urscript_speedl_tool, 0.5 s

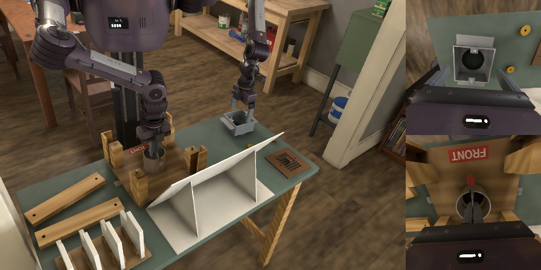R -115 762 837, 0 100 0, 81 0 58, 1. L 227 749 1115, 0 100 0, 48 0 -88, 110. Base. Camera 846, 5 62 78, 100 -8 0

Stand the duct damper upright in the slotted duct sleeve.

speedl(in_tool([0.000, 0.000, 0.006, 0.00, 0.00, 0.00]), a=5) # right
rq_move(255) # right
speedl(in_tool([0.001, -0.002, 0.014, 0.00, 0.00, 0.00]), a=5) # left
rq_move(0) # left
set_base([0.000, 0.000, 0.000])
